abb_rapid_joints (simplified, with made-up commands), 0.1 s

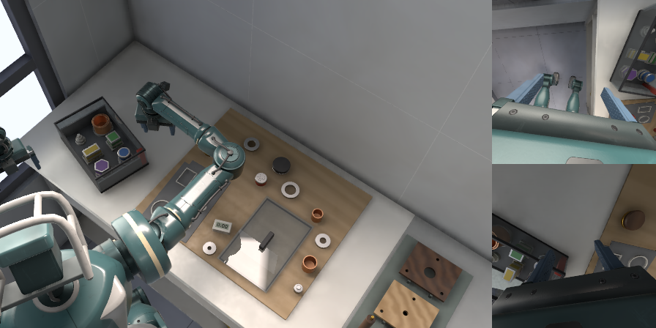R joints 82 78 -77 96 83 -92 59, 440 -474 920, 8 -8 -99, -67 -74 0, 75. L joints 108 4 -91 74 -73 96 -110, 463 -42 1028, 0 0 -100, 0 -100 0, 110. Torso joints 329. Base. Camera -497 -93 2386, 40 -31 -86, -58 -81 3
T_ROB_R: MoveAbsJ [82.4,78.2,-77.1,95.9,83.4,-92.4,59.0], v10, fine, tool0;
T_ROB_R: g_MoveTo 75.0;
T_ROB_L: MoveAbsJ [108.1,4.4,-90.6,74.1,-72.8,95.6,-109.5], v10, fine, tool0;
T_ROB_L: g_MoveTo 110.0;
Set_torso [329.1];
Set_base [0.0,0.0,0.0];

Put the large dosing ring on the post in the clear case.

T_ROB_R: MoveAbsJ [80.3,88.3,-76.6,102.1,84.3,-89.3,55.6], v500, fine, tool0;
Set_base [0.1,0.2,0.0];
